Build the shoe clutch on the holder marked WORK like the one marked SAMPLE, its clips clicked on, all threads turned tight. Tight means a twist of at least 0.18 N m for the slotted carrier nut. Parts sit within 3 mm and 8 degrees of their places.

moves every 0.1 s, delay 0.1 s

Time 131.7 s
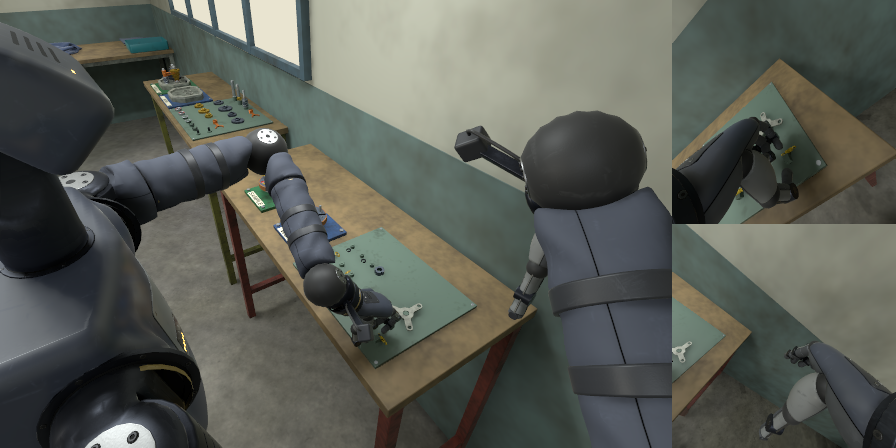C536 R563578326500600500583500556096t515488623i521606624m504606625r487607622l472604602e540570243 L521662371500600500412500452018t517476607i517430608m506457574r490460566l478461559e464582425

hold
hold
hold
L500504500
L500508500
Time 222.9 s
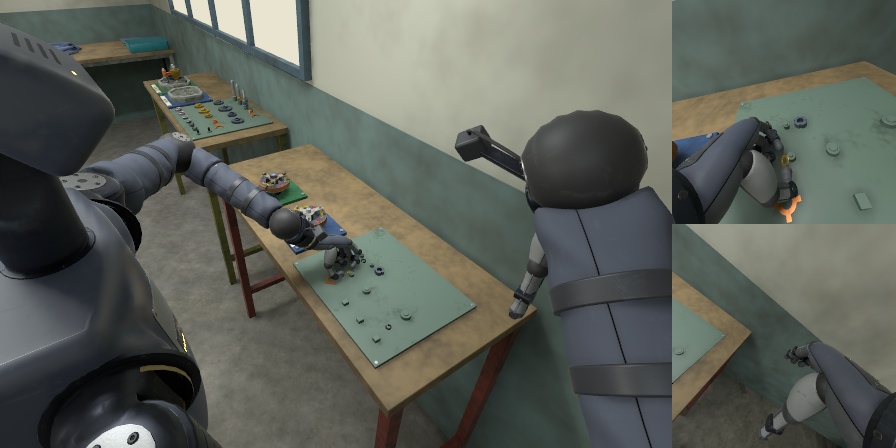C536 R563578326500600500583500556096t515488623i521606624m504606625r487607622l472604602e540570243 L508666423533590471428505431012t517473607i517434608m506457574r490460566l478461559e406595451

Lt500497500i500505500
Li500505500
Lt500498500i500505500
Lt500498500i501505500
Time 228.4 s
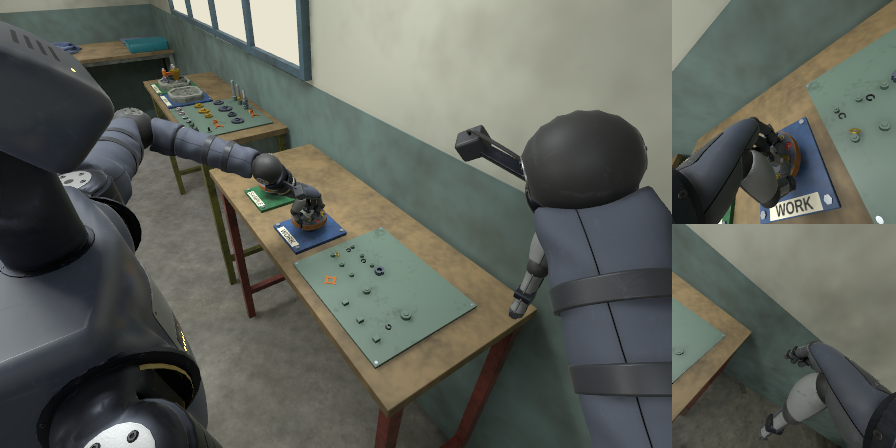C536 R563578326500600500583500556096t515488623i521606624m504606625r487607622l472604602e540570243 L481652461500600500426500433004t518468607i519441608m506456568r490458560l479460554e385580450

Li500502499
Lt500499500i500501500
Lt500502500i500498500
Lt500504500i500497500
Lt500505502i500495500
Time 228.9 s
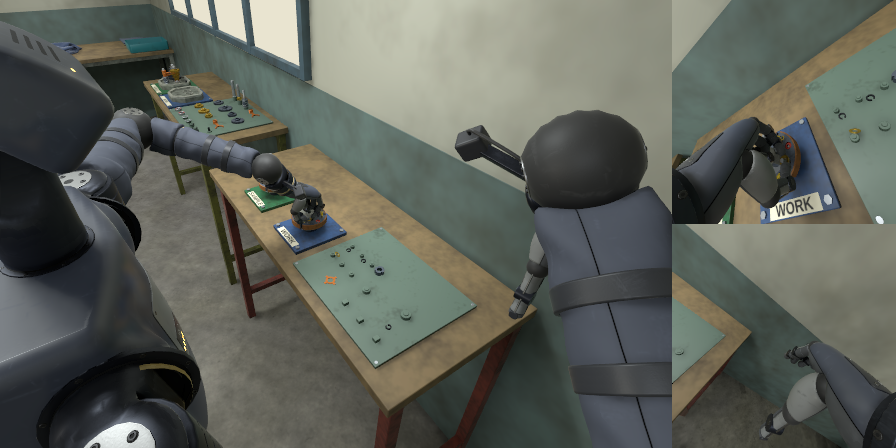C536 R563578326500600500583500556096t515488623i521606624m504606625r487607622l472604602e540570243 L481652461500600500426500433005t518469607i518440608m506456568r490458560l479460554e385580450

Lt500502500i499495500m500500502r500500502l500500502
Lm500501504r500502503l500501503
Lm500501505r500501504l500501504
L500499500i500500499r500501503
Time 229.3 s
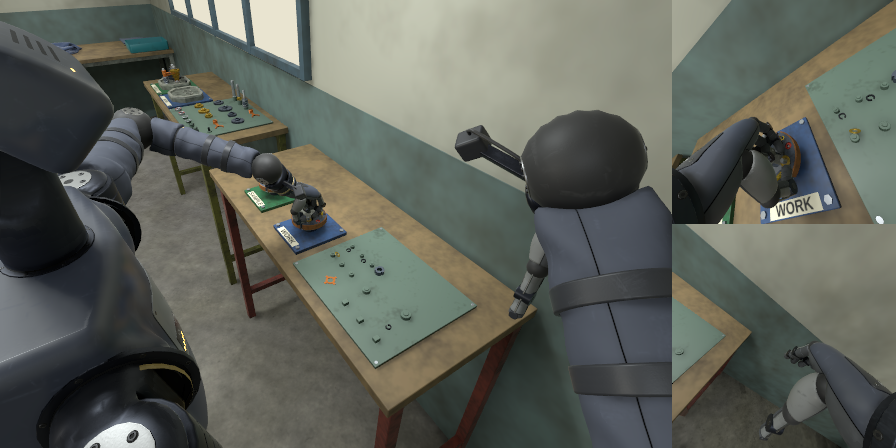C536 R563578326500600500583500556096t515488623i521606624m504606625r487607622l472604602e540570243 L481652461500600500426500433011t518472607i518435608m506457572r490460563l478461557e385580450

L500497500m500500502
L500490499500499500500t500503500i500497500m500500501r500500502l501500501
L501481497500498500500e499492499
L508484490500492500500t499502500m500500501e513491502
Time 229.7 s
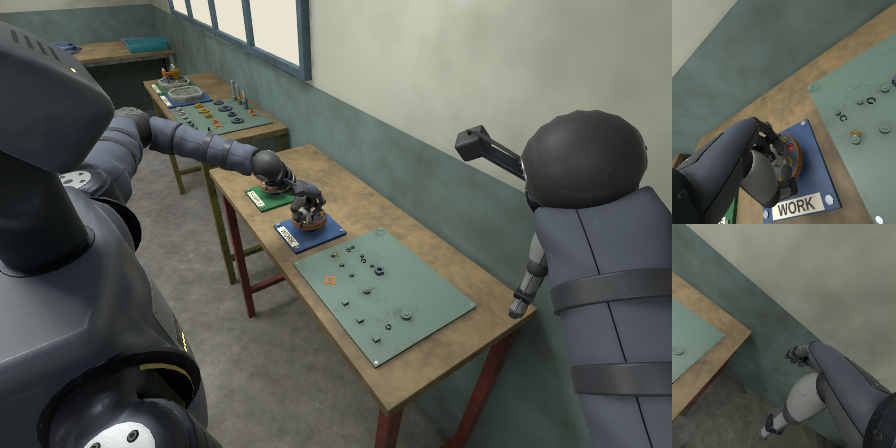C536 R563578326500600500583500556096t515488623i521606624m504606625r487607622l472604602e540570243 L481647461500600500427500432014t518474607i518433608m506457574r490460566l479461559e385578450

L518497478500483500500
L525510469500476501500
L528517467500472501500
L526519469500474500500
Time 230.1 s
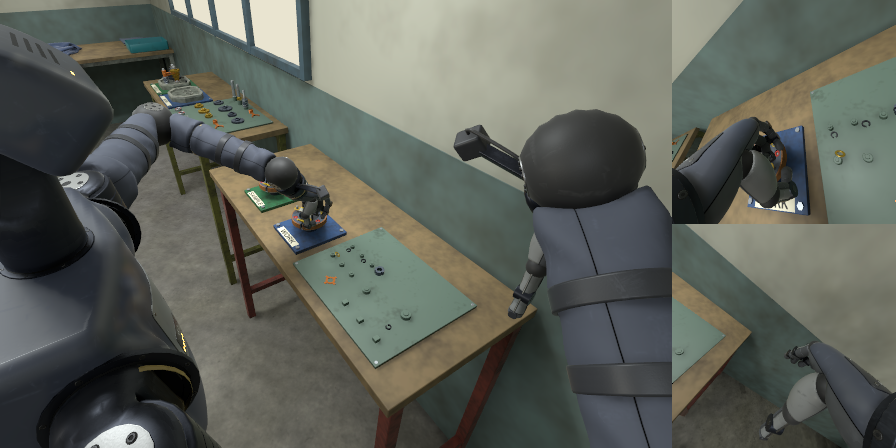C536 R563578326500600500583500556096t515488623i521606624m504606625r487607622l472604602e540570243 L491650449499600500453500412015t517474607i518432608m506457574r490460566l479461559e405579452

L522518473500478500500
L516517480500485500500e543507492
L511516486500492500500e527505494
L505512493e514506496
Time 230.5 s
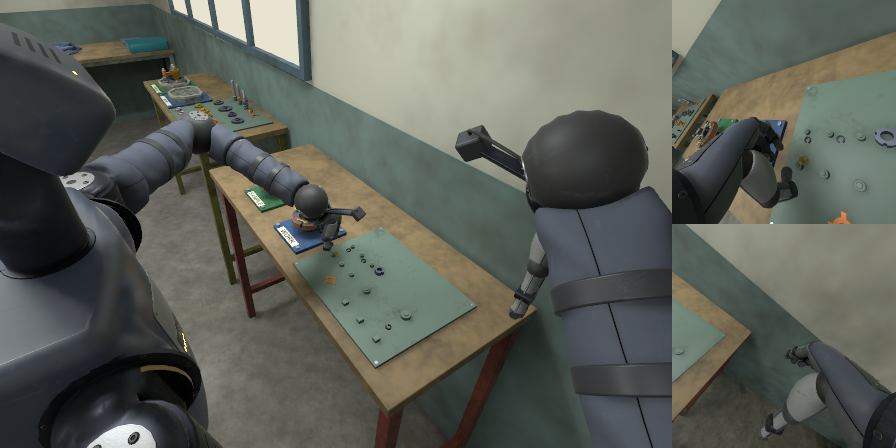C536 R563578326500600500583500556096t515488623i521606624m504606625r487607622l472604602e540570243 L498656440500600500474500403015t517474607i518432608m506457574r490460566l479461559e421582450

L501507497e503505499
L500502500
hold
hold
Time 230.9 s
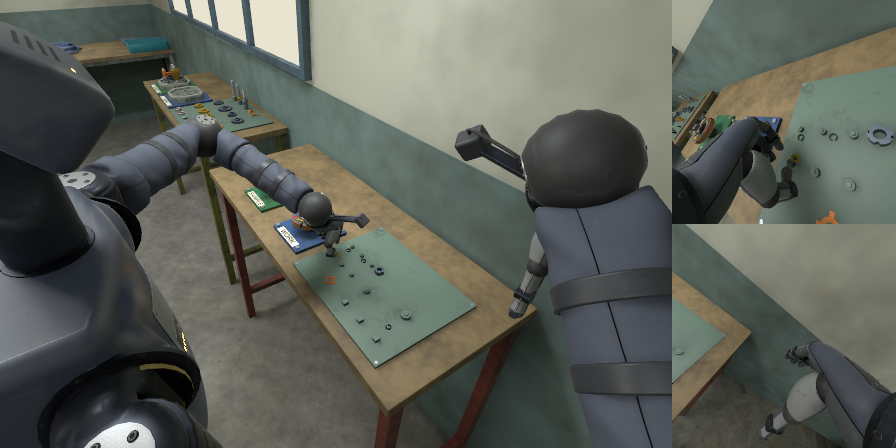C536 R562578326500600500583500556096t515488623i521606624m504606625r487607622l472604602e540570243 L499659439500600500475500403015t517474607i518432608m506457574r490460566l479461559e425584449

hold
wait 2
L503501501499500508500
L507503502498500516500
L509504502498500520500
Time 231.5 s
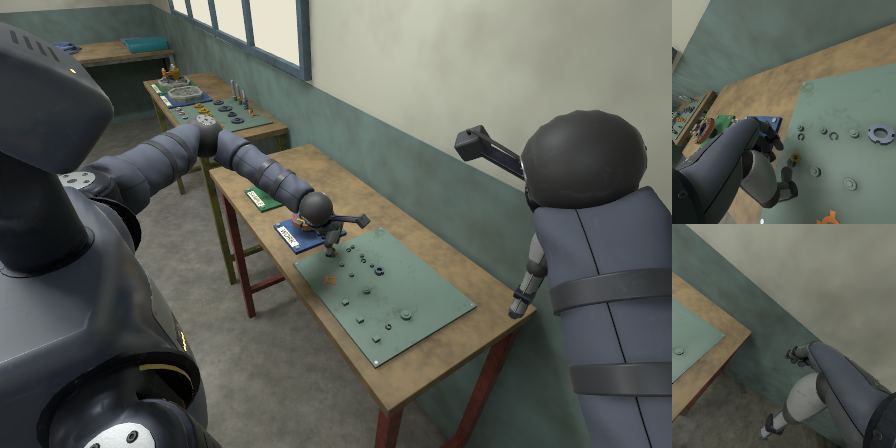C536 R562577326500600500583500556096t515488623i521606624m504606625r487607622l472604602e540570243 L500659440492600499475497403015t517474607i518432608m506457574r490460566l479461559e430583447

L509505502498500520500
L508505502498500520500
L506505502498500518500
L502506501499500511500
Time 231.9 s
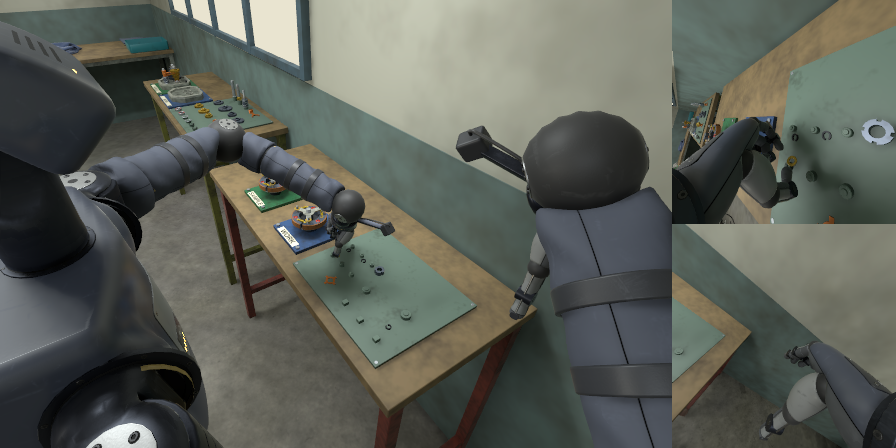C536 R563578326500600500583500556096t515488623i521606624m504606625r487607622l472604602e540570243 L502661440465594496477487403015t517474607i518432608m506457574r490460566l479461559e441584443

L498508501
L495508500
L495507500
L497505500e501499500
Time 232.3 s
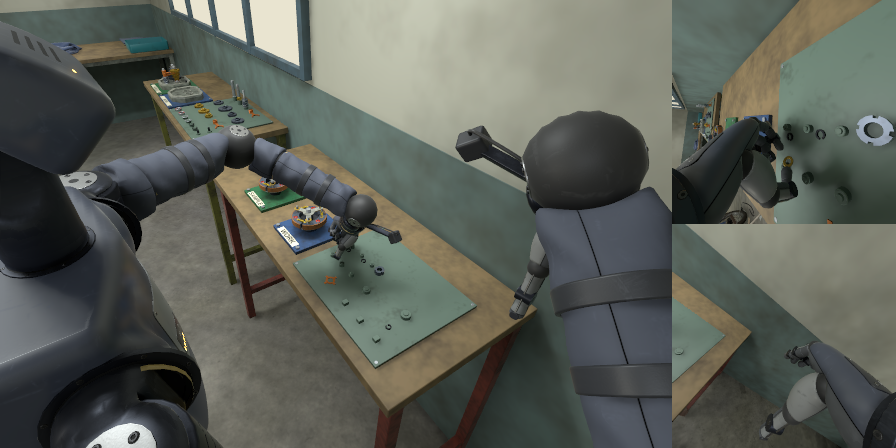C536 R563578326500600500583500556096t515488623i521606624m504606625r487607622l472604602e540570243 L501664441456590495479484404015t517474607i518432608m506457574r490460566l479461559e445586440

L499504500t501496500i500505500
Lt501495500
L499500500i500506500
L499500500i501506500
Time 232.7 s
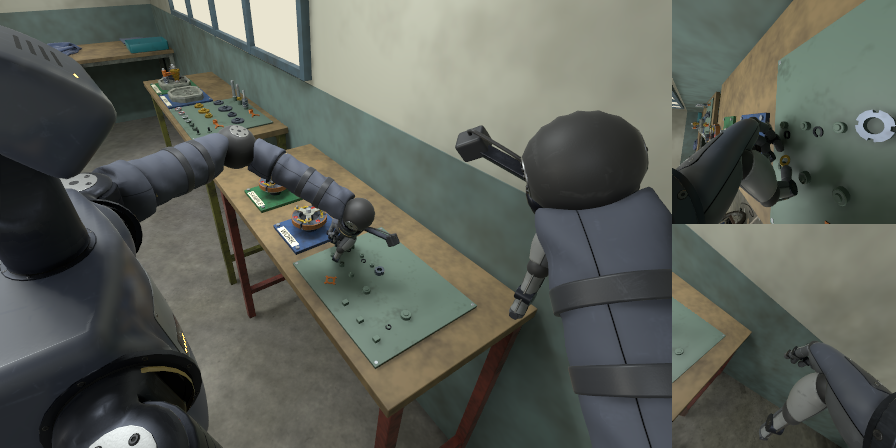C536 R563578326500600500583500556096t515488623i521606624m504606625r487607622l472604602e540571243 L501666441457590495479484404010t517471607i518435608m506457574r490460566l479461559e445586440

Lt500499500i501506500
Lt500499500i501506500
Lt500497500i501506500
Lt500500499i500502499
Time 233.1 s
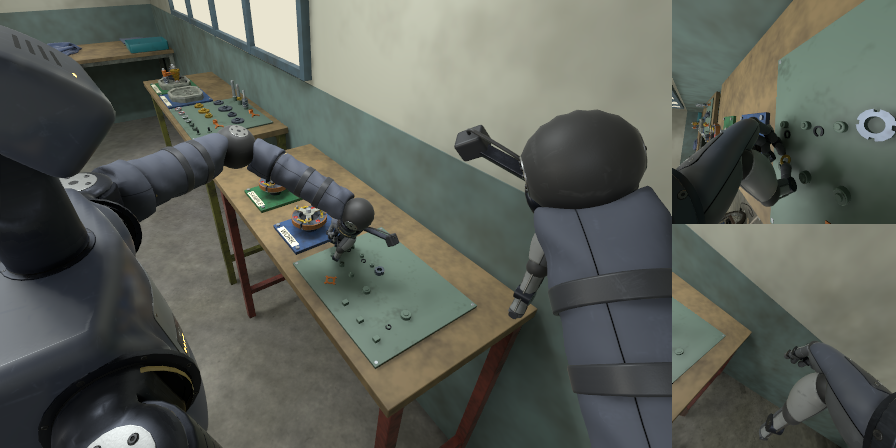C536 R563578326500600500583500556096t515488623i521606624m504606625r487607622l472604602e540571243 L500666441457590495479484404005t518469607i518441609m506457574r490460566l479461559e445586440

Lt500497498i500504497m500500498r500500498l500499498
Lt501496497i501504496m500500497r500500497l501500497
Lt500494497i501506496m500500497
L500498500i501507497m500500497r500500497l501500497
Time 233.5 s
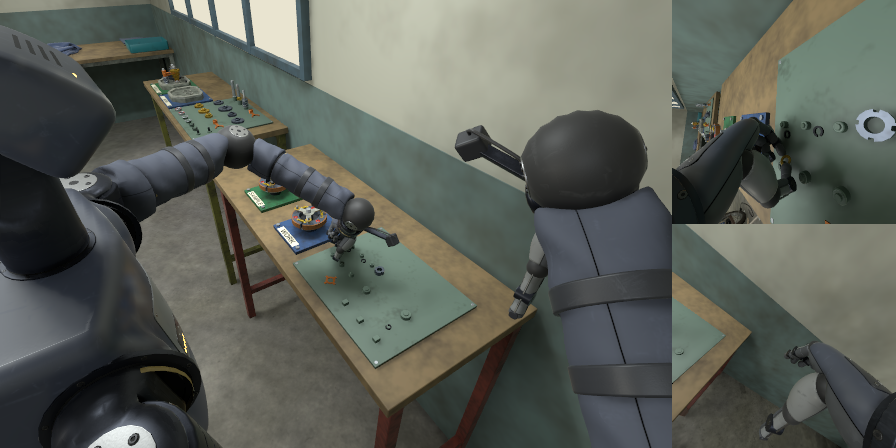C536 R563578326500600500583500556096t515488623i521606624m504606625r487607622l472604602e540571243 L500666441457590495479484404004t518468607i518441609m507457572r490460564l479461557e445586440

L500496500500500499500m500500497r500500497
L498493500501500493500m500500497l500500498
L497490500502500485500m500500497r500500497l500500498
L496489501503500477500
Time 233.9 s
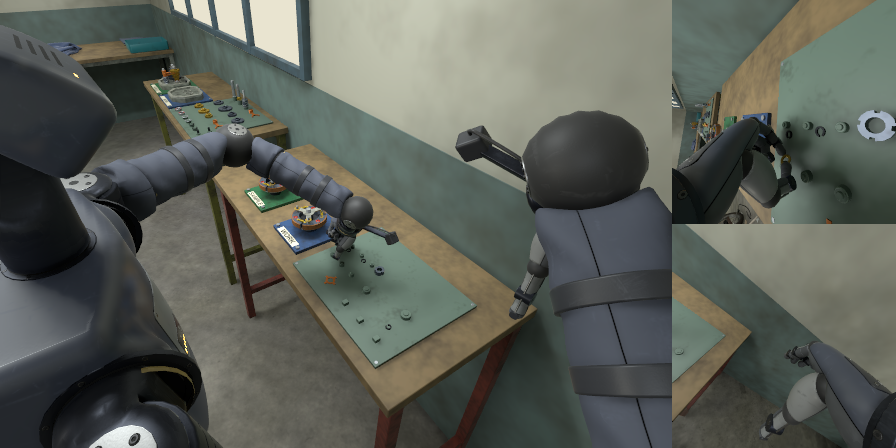C536 R563578326500600500583501556096t515488623i521606624m504606625r487607622l472604602e540571243 L500664441463593496478487403004t518468607i518441609m507457569r490460561l479461555e439585443

L495490500503500474500t499496498m500500497r500499497l500499498
L496493499502500478500
L498496499501500485500m500500497r500499498l500499498
L499499499500500493500
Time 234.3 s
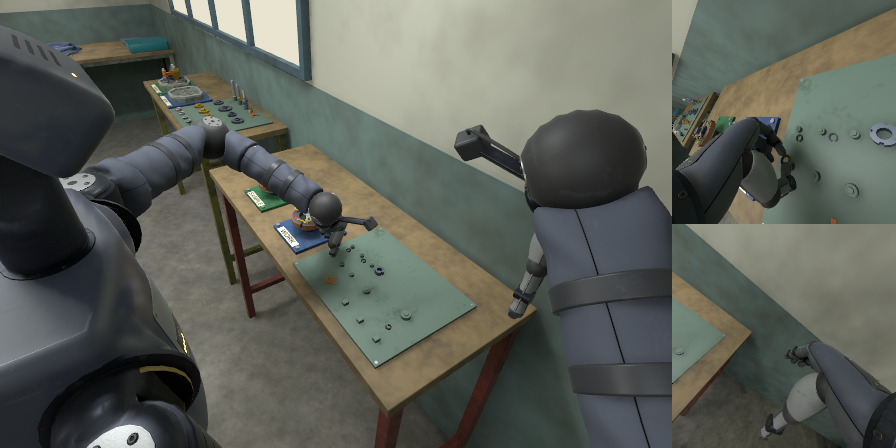C536 R562577326500600500583500556096t515488623i521606624m504606625r487607622l472604602e540571243 L500661441494600500475498403004t518468607i518441609m507457566r490459558l479460553e428584448

hold
Li502508495m500499499r500499499l500499499
hold
hold
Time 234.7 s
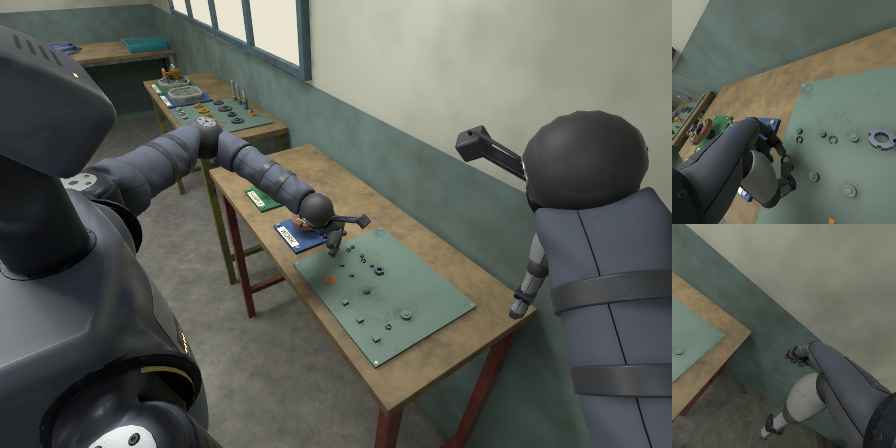C536 R563578326500600500583500556096t515488623i521606624m504606625r487607622l472604602e540571243 L500660440500600500475500403004t518468607i518441609m507456563r490458556l478459551e425585449

Lm500499499r499499499
L500498501
L499487505e497491501
L497475511500501500500e489483504
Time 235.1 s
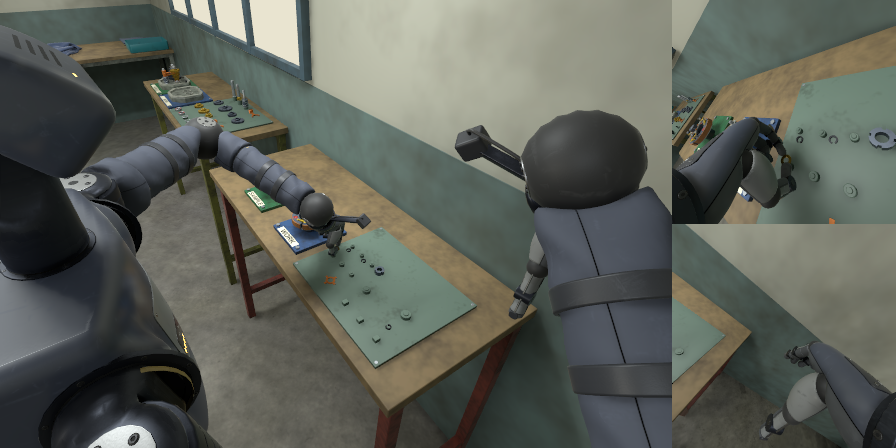C536 R563578326500600500583500556096t515488623i521606624m504606625r487607622l472604602e540571243 L500660441500600500475500403005t518468608i519441609m507455562r490457556l478458551e424583449

L492468524500502500500
L487468537500502500500
L484474549500502500500
L482484554500503500500
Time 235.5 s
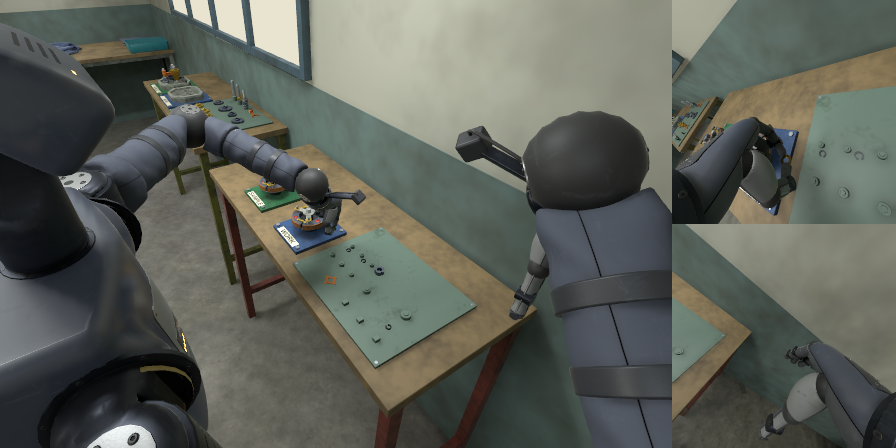C536 R563578326500600500583500556096t515488623i521606624m504606625r487607622l472604602e540570243 L496646453500600500473500404005t518468608i519441609m507455562r490457556l478458551e412577452

L483493551e471498502
L486500543500502500500e478499501
L491509529e490501500
L495515516
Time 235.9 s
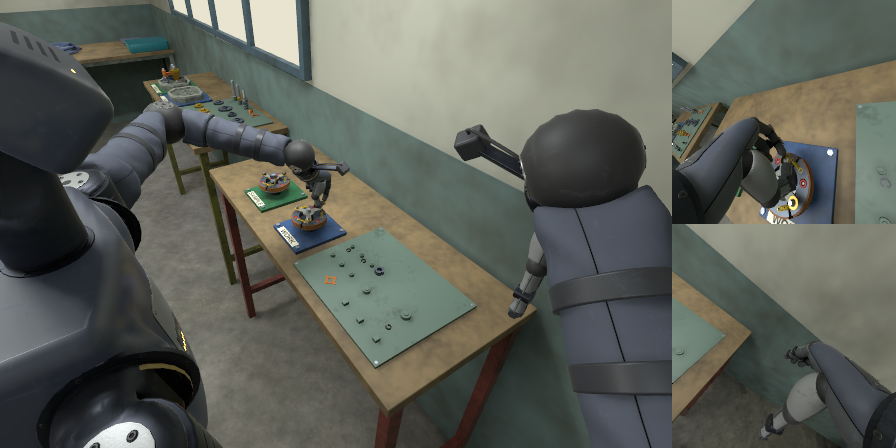C536 R563577326500600500583500556096t515488623i521606624m504606625r487607622l472604602e540570243 L489644474500600499469499405005t518468608i519441609m507455562r490457556l478458551e402577452

L498511506
L500504501
hold
L500500499
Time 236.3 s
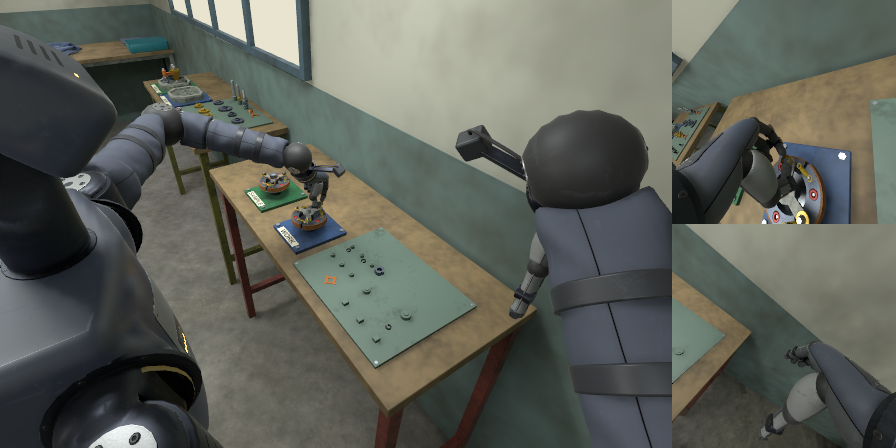C536 R563578326500600500583500556096t515488623i521606624m504606625r487607622l472604602e540571243 L488648476500600500469500405005t518468608i519441609m507455562r490457556l478458551e402578452

hold
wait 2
L500501500
hold
L499502500
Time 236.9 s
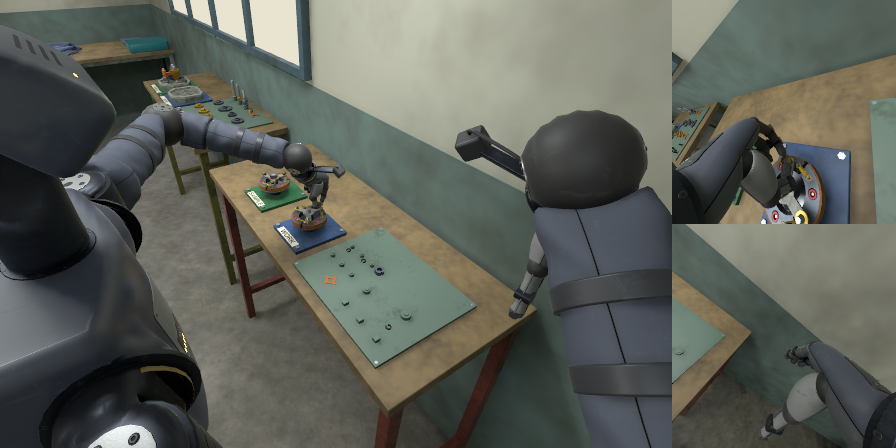C536 R563578326500600500583500556096t515488623i521606624m504606625r487607622l472604602e540571243 L488649476500600500469500405005t518468608i519441609m507455562r490457556l478458551e402578452

L500503500
L500503500
L500502500
L500503500
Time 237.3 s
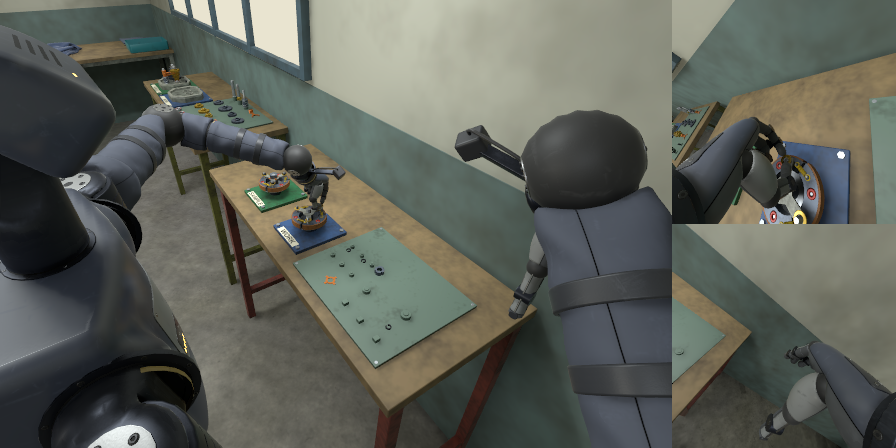C536 R563578326500600500583500556096t515488623i521606624m504606625r487607622l472604602e540571243 L488650476500600500469500405005t518468608i519441609m507455562r490457556l478458551e403579452

L500504500
L500504500
L500503500
L500502500t500495497i501507497
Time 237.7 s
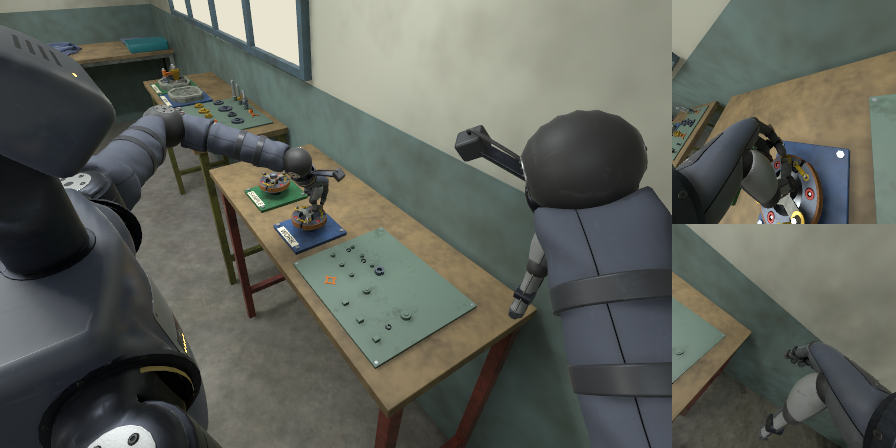C536 R563578326500600500583500556096t515488623i521606624m504606625r487607622l472604602e540571243 L488651476500600500469500405005t518468608i519441609m507455562r490457556l478458551e403579452

hold
hold
hold
hold
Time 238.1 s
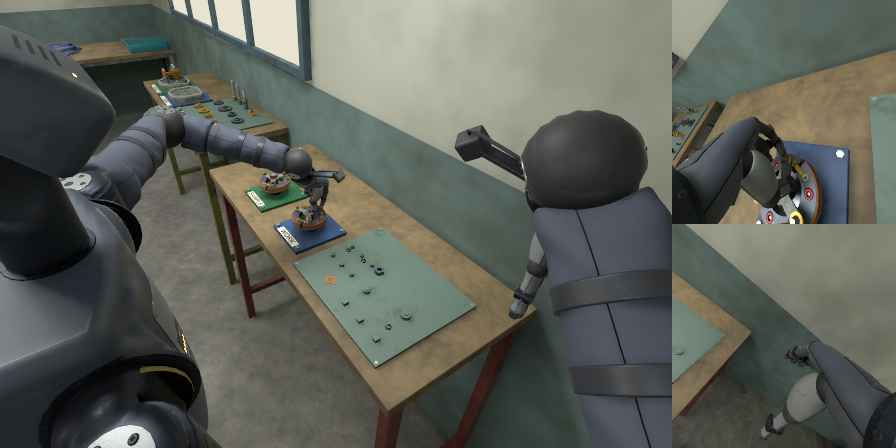C536 R563578326500600500583500556096t515488623i521606624m504606625r487607622l472604602e540571243 L488652476500600500469500405005t518468607i519441609m507455562r490457556l478458551e403579452

hold
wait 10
Lt500497498i501505498
Lt500499499i500501499
Lt500501500i500499500
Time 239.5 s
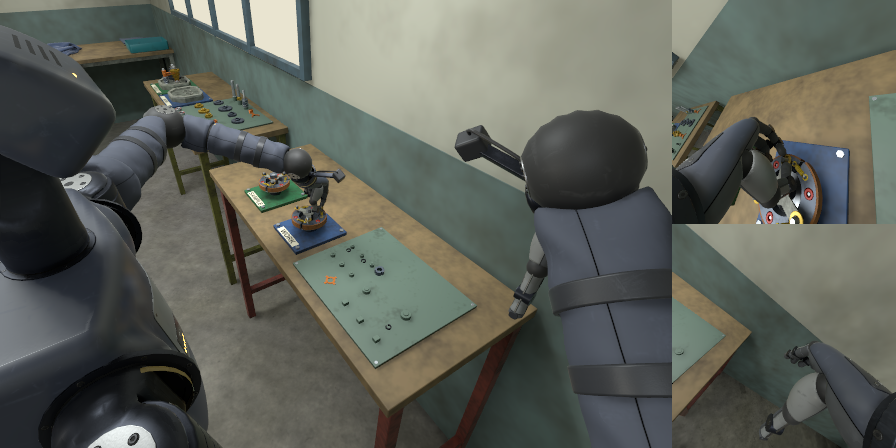C536 R563578326500600500583500556096t515488623i521606624m504606625r487607622l472604602e540571243 L488652476500600500469500405005t518468607i519441609m507455562r490457556l478458551e403579452

Lt500503500i500497500
Lt500505500i500496500
Li499493500m500501504r500502502l500501501
Lt500501499i499495499m500501506r500502506l501502505
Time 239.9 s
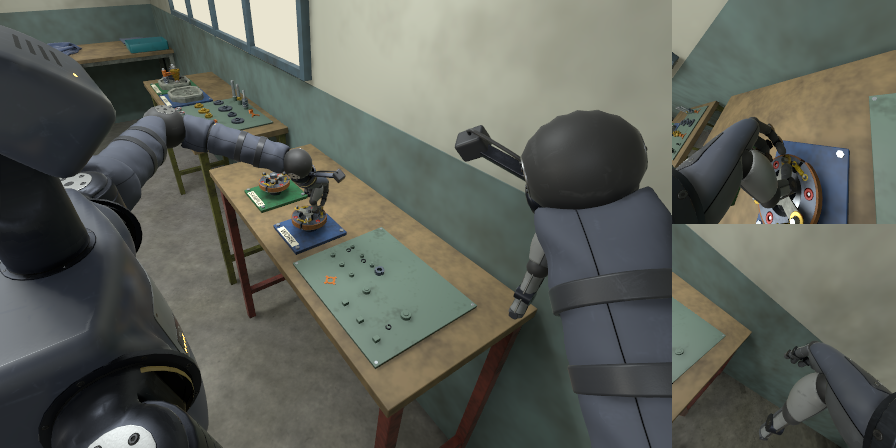C536 R563578326500600500583500556096t515488623i521606624m504606625r487607622l472604602e540571243 L488652476500600500469500405009t518471607i519439609m507455562r490457556l478458551e403579452

Li499497499r500501505l501501504
L500499500t499498499i499500499m500500506r500500503l500500505
L500497500m500500506r500500505l500501504
L500492499500501500500t499500500i500500499l501501504
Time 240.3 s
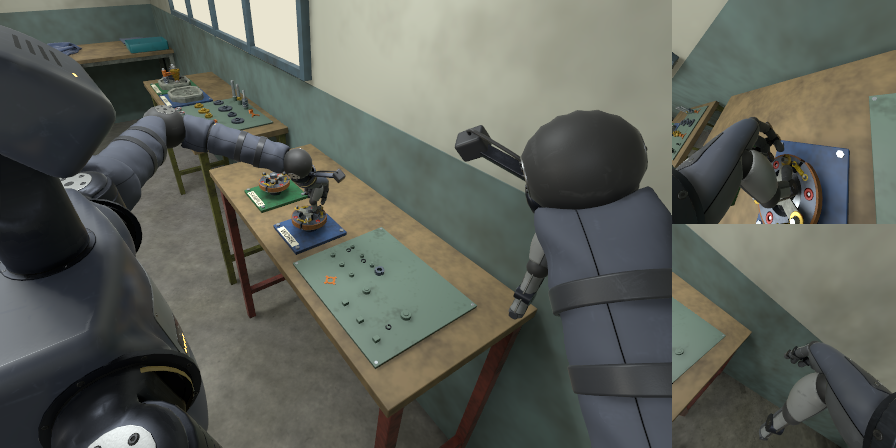C536 R563578326500600500583500556096t515488623i521606624m504606625r487607622l472604602e540571243 L488651476500600500469500405011t518472606i517434608m507456570r490459561l478460556e403579452

L501482497500503500500t500501500r500500504l501501503
L506476491500509499500i500499500m500500501
L516483478500520499500r500500501
L524494468500529500500e503497500
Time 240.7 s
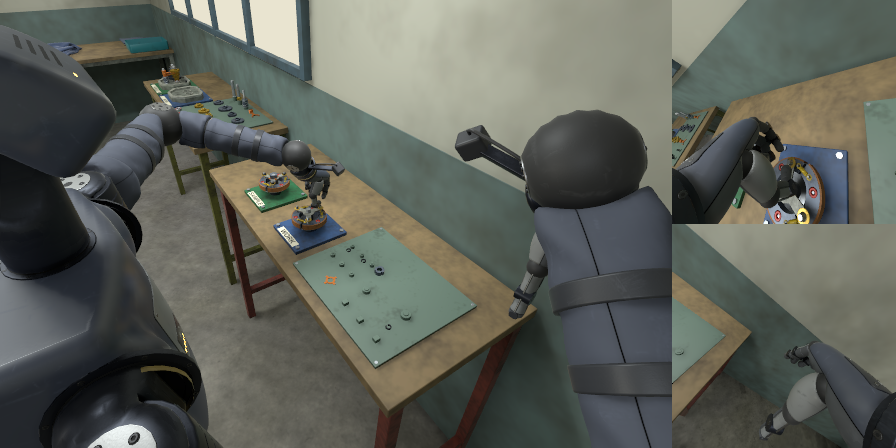C536 R563578326500600500583500556096t515488623i521606624m504606625r487607622l472604602e540571243 L490645475500600500463500407012t517472606i518434607m507456573r490459565l479461559e401577452

L527503465500533500500e507498500
L525509465500535500500e507500500
L524512466500535500500e509503500
L523514468500535500500e512504500
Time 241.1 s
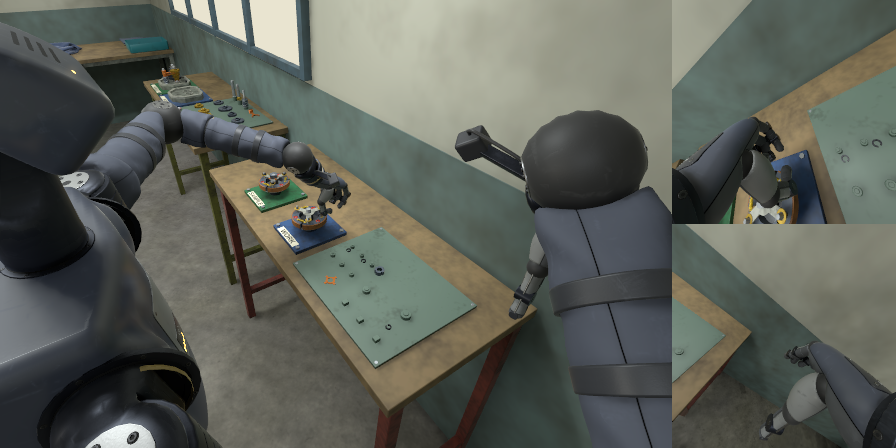C536 R563578326500600500583500556096t515488623i521606624m504606625r487607622l472604602e540570243 L502646458500600500420500440012t517472606i517434608m507456574r490460566l479461559e405577452

Re499498498 L523517468500535500500e517504499
L523518469499534499500e521504498
L522519471499530500500
L519518475500523500500
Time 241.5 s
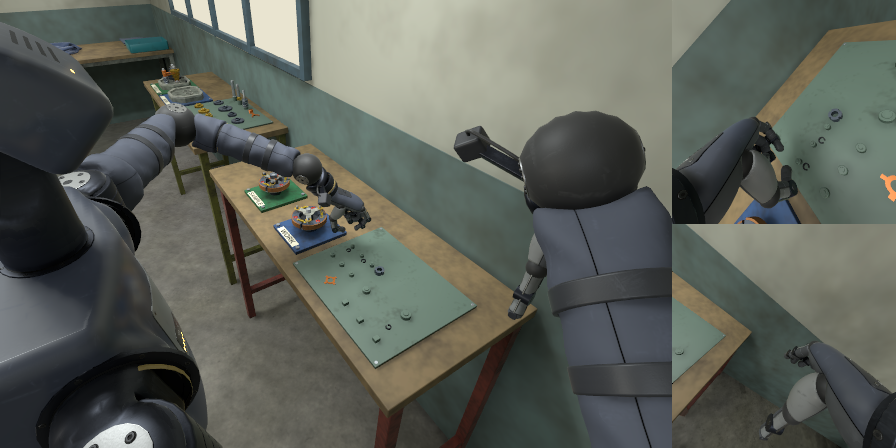C536 R563578326500600500583500556096t515488623i521606624m504606625r487607622l472604602e540570243 L512653445500600500401500487012t517472606i517434608m507456574r490460566l479461559e414579451

L513519481500515499500
L507516488500507499500
L503509495
L501503499500500500500
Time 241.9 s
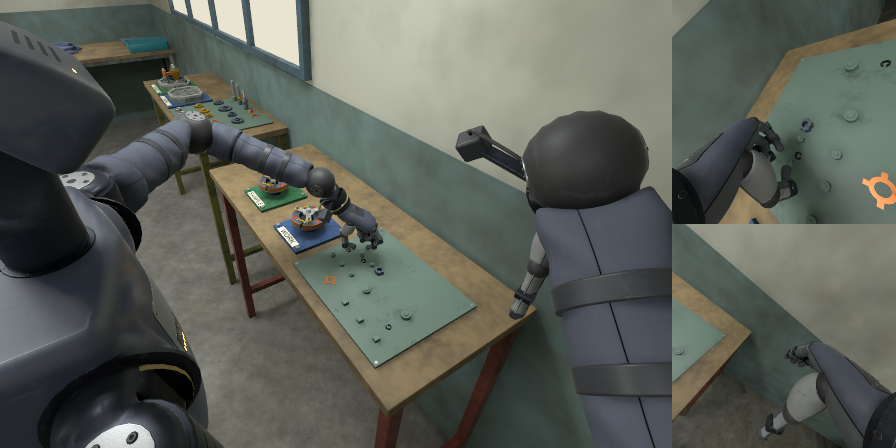C536 R563578326500600500583500556096t515488623i521606624m504606625r487607622l472604602e540570243 L517660437500600500400500506012t517472606i517434608m507456574r490460566l479461559e420583450

L500501500
hold
hold
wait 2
L502505498500501500500
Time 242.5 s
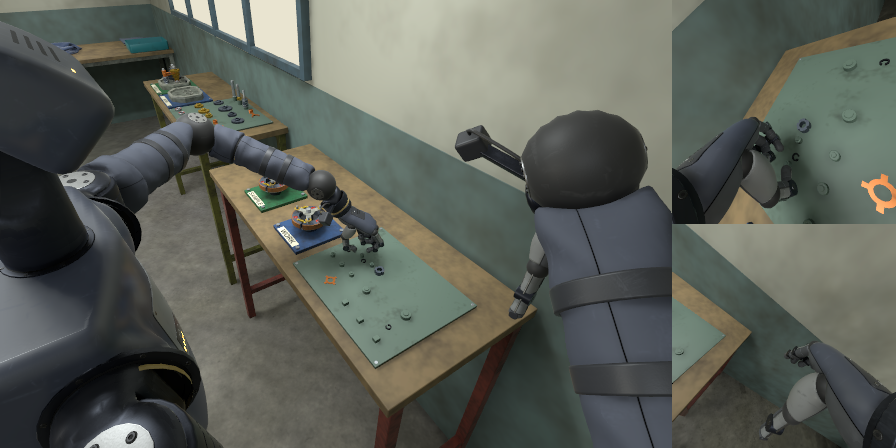C536 R563578326500600500583500556096t515488623i521606624m504606625r487607622l472604602e540570243 L517661437500600500400500506012t517472606i517434608m507456574r490460566l479461559e420583450

L505510496500502500500
L505512496
L504510497
L502508499
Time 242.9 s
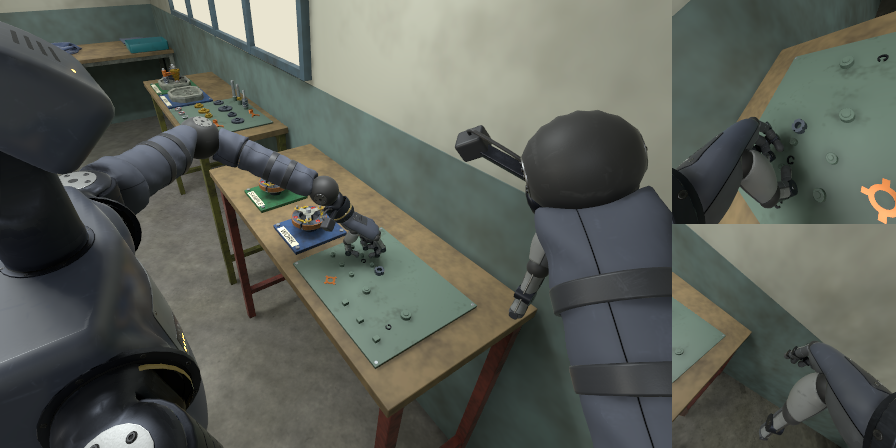C536 R563578326500600500583500556096t515488623i521606624m504606625r487607622l472604602e540570243 L519665436500600500400500507012t517472606i517434608m507456574r490460566l479461559e422585450

L500507499
L500506500
L500504500
L500502500
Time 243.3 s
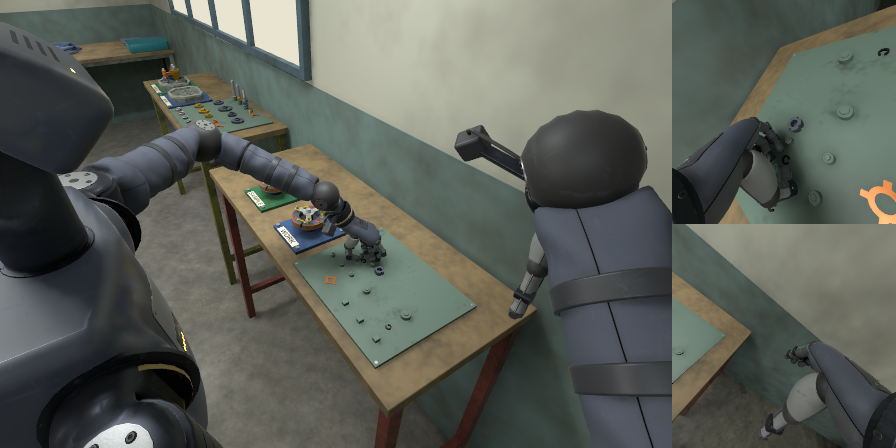C536 R563578326500600500583500556096t515488623i521606624m504606625r487607622l472604602e540570243 L519668436500600500400500508012t517472606i518434608m507456574r490460566l479461559e423587449

hold
Lt500496500i500504500
Lt500495500
Li500505500
Li500504501
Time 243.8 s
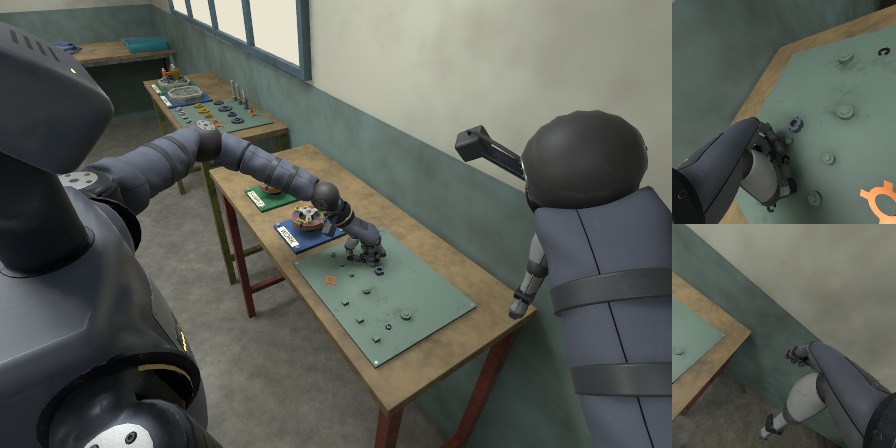C536 R563578326500600500583500556096t515488623i521606624m504606625r487607622l472604602e540570243 L519668436500600500400500507006t517468606i518438607m507456574r490460566l479461559e423587449

Li500504501
Lt500499500i500504500
Lt500498500i500505500
Lt500497500i500505500
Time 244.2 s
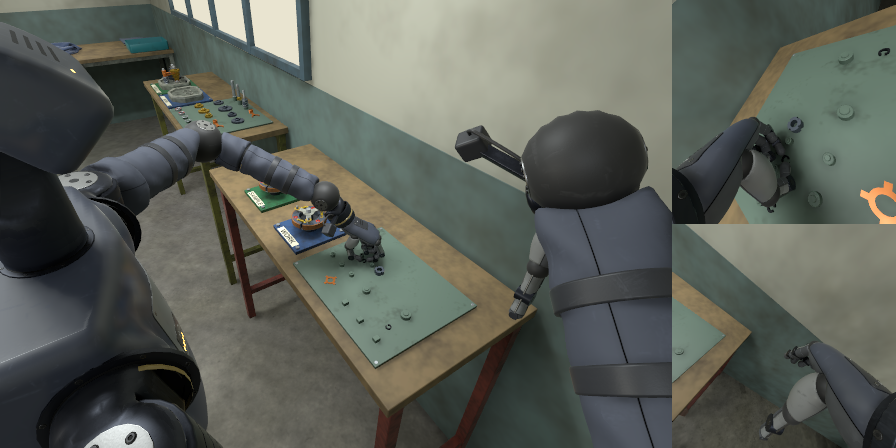C536 R563578326500600500583500556096t515488623i521606624m504606625r487607622l472604602e540570243 L519668436500600500400500507002t517467606i518442608m507456574r490460566l479461559e423587449

Lt501500500i500502500
Lt501498499i501502499
Lt501497498i501503498m500500498r500500498l500499498
L500500501t500495498i500504498m500500497r500500497l501500497
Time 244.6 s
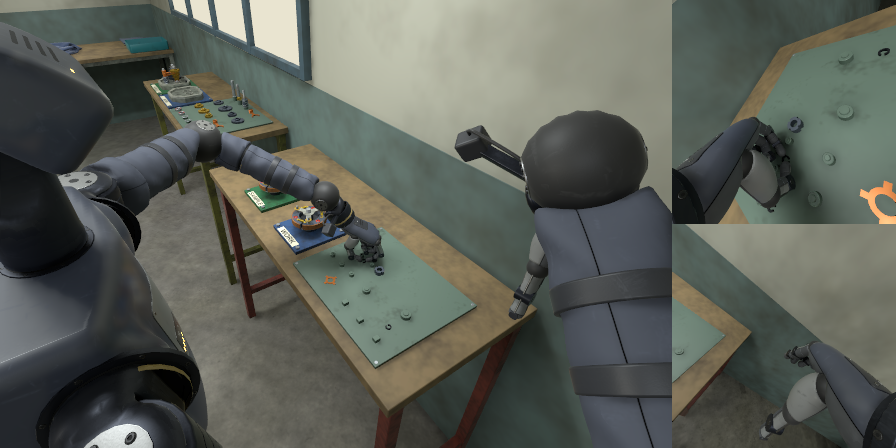C536 R563578326500600500583500556096t515488623i521606624m504606625r487607622l472604602e540570243 L519668436500600500400500507002t518467606i519443608m507456573r490460565l479461559e423587449

L500497500i500504498e502495500
L500494500m500500497r500500497l500500498
L500491500i501505498m500500497l500499498
L500490500t501494497m500500497r500499497
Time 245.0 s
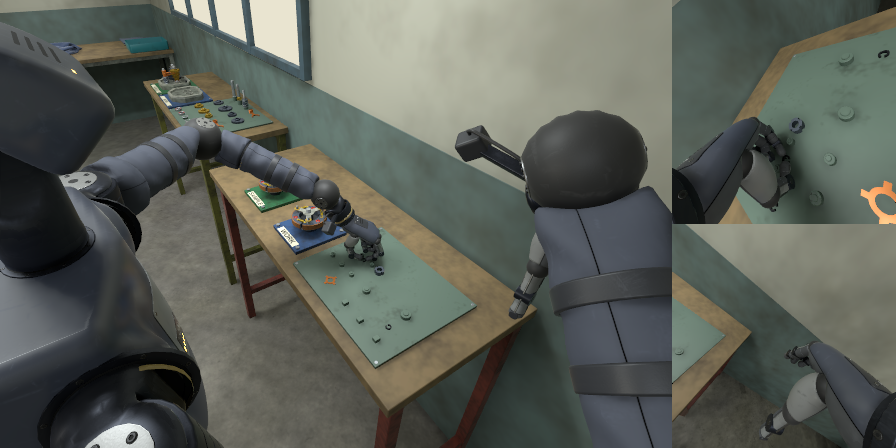C536 R563578326500600500583500556096t515488623i521606624m504606625r487607622l472604602e540570243 L519666436500600500400500507002t517466607i518443608m507456569r490460562l479460556e423585449

L500490500t501493497i501506497m500500497l501499498
L500493500
L500497500t501492496i502508496m500500497r500499498l500499498
L500499500
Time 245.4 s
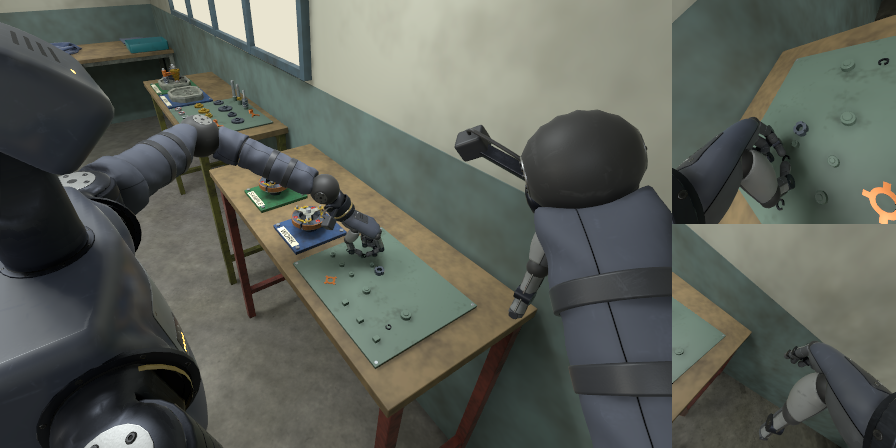C536 R563578326500600500583500556096t515488623i521606624m504606625r487607622l472604602e540570243 L519663436500600500400500507001t518466607i519443608m507456566r490459560l479459554e422584450

Lt501491496m500500497r500499497l500500498
Li501508495m500499498l500499498
hold
hold
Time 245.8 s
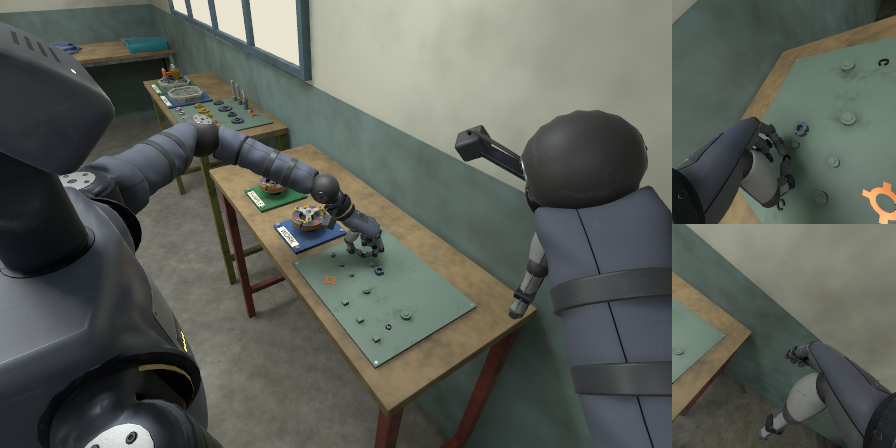C536 R563578326500600500583500556096t515488623i521606624m504606625r487607622l472604602e540570243 L519662436500600500400500507002t517466607i520443608m507455563r490458557l478458551e422584450

L498488501500502500500
L495475503500503500500
L482470512500504500500
L469472521500505500500
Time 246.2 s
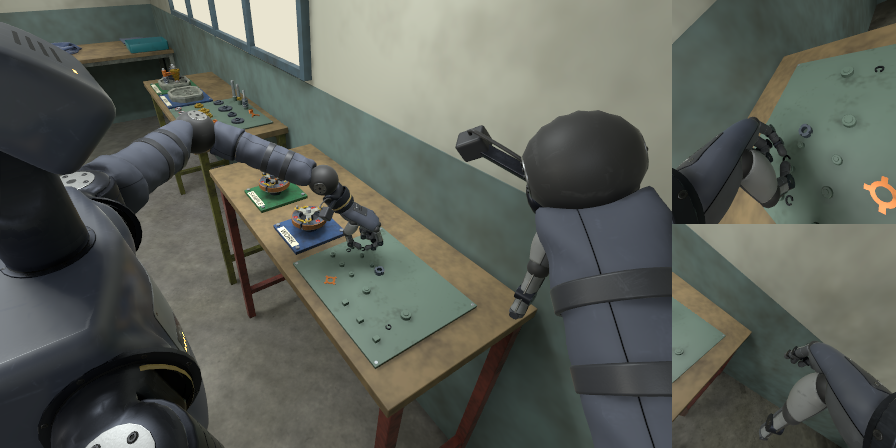C536 R563578326500600500583500556096t515488623i521606624m504606625r487607622l472604602e540570243 L518656437500600500401500511002t517466607i520443608m507455563r490458557l478458551e420582450

L460475528500506500500m500500499r500499499
Re500500500 L456478530499507500500e455495502
L454484531499507500500
L455489531500507501500
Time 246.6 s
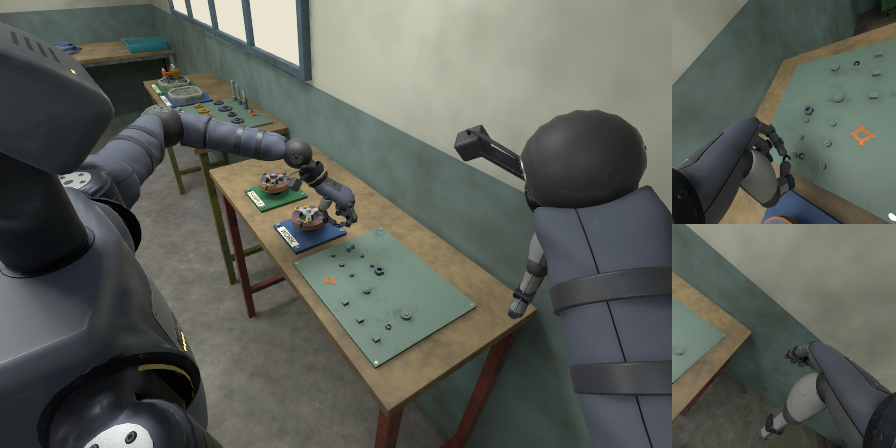C536 R562578326500600500583500556096t515488623i521606624m504606625r487607622l472604602e540570243 L497644451501600500402501521002t517466607i520443608m507455562r490457556l478458551e397579452

L460496528500506501500
L467502524500505500500
L478510516
L488514508
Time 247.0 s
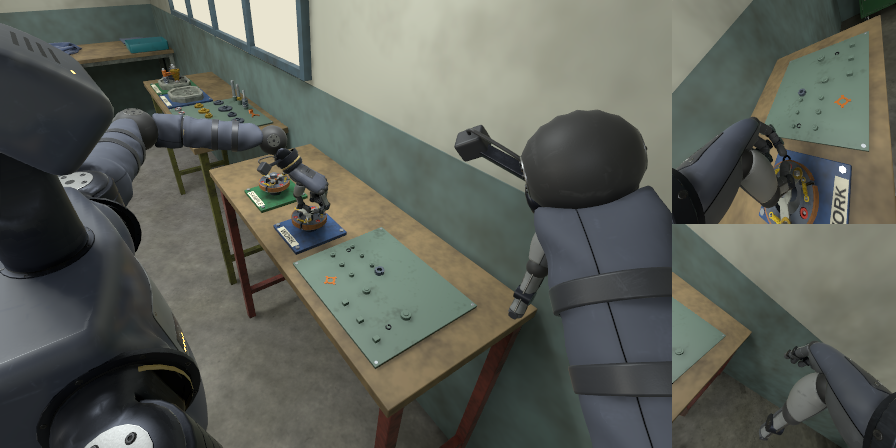C536 R562578326500600500583500556096t515488623i521606624m504606625r487607622l472604602e540570243 L483644460501600500404501528002t517466607i520443608m507455562r490457556l478458551e387581451

L496511503500500501500
L499505501
hold
hold
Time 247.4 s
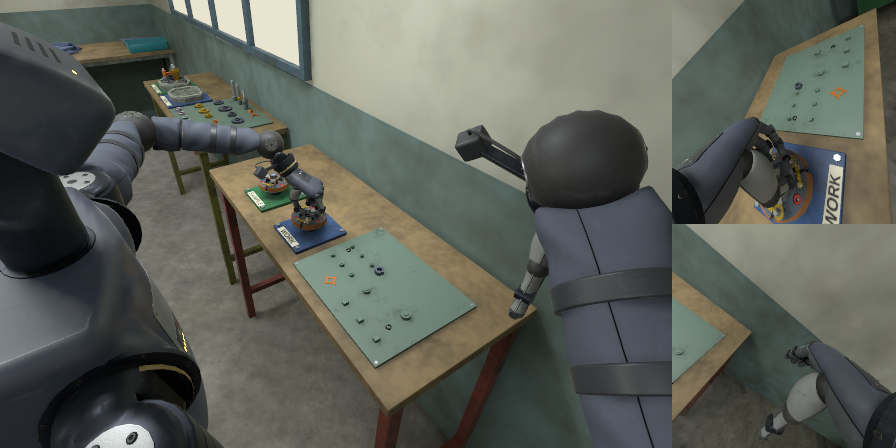C536 R563578326500600500583500556096t515488623i521606624m504606625r487607622l472604602e540570243 L481648462500600500404500528002t517466607i520443608m507455562r490457556l478458551e385582450

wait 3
L501501499
hold
L500502500
L500503500
